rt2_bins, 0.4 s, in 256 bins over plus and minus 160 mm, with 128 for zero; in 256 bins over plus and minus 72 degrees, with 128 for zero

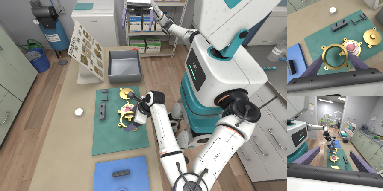R 407 -246 1287, 11 94 -33, 99 -11 1, 128. L 451 128 970, 42 -10 -90, -24 -97 0, 100. Base. Camera 419 445 1615, -6 -60 -80, -100 5 4

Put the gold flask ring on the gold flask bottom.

0 128 128 128 128 128 128 0 133 82 127 128 128 100 72 128 128 128
